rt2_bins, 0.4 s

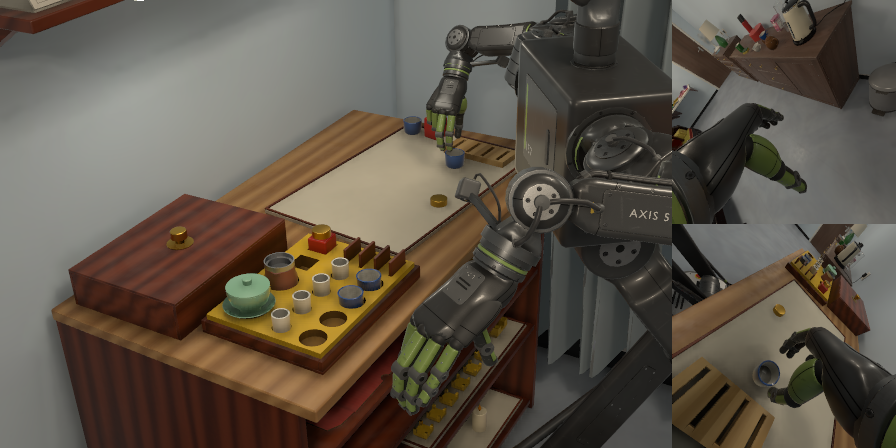R 107 -625 875, 1 0 -100, 54 84 1, 58, tips 15 10 124, 23 83 125, 6 84 126, -10 40 66, -21 39 59. L 339 488 1098, 0 0 -100, -92 -38 0, 96, tips 15 12 123, 21 -106 124, 4 -106 125, -13 -107 122, -28 -104 102. Base. Camera 497 1296 1750, -5 -87 -49, -99 9 -6

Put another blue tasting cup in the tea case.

0 129 129 128 128 128 128 101 128 128 128 128 128 128 128 128 128 128 128 128 128 128 128 128 128 128 128 128 128 0 128 128 128 128 128 128 128 128 128 128 128 128 128 128 128 128 128 128
